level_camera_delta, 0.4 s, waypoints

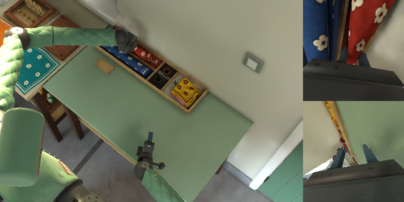R -6 1733 713, 12 42 90, -23 89 -39, 56. L -96 1778 1290, 29 88 36, 54 -47 70, 28. Base. Camera 1809, 0 88 47, 100 0 0

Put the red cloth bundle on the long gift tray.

R500500500500500500500 L500498500500500500515 B500500500
